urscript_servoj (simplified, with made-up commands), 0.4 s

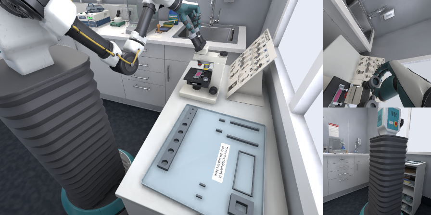R joints 34 7 103 -18 -88 -18, 560 -367 1153, 14 -54 -83, 99 1 16, 26, tips 14 27 124, 24 69 125, 6 67 124, -10 43 56, -22 42 51. Torso joints 448. Base. Camera -202 -741 1382, 60 47 -65, 59 -80 -3
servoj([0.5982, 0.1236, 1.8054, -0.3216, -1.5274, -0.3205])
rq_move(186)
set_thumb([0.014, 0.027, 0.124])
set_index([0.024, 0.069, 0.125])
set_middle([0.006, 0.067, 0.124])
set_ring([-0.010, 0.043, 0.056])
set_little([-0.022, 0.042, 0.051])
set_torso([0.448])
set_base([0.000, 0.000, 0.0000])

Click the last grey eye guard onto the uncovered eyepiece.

servoj([0.5893, 0.1356, 1.7977, -0.3105, -1.5149, -0.3112])
rq_move(226)
set_thumb([0.019, 0.061, 0.111])
set_index([0.021, 0.050, 0.119])
set_middle([0.006, 0.052, 0.119])
set_little([-0.021, 0.042, 0.051])
set_base([0.000, 0.000, -0.0001])
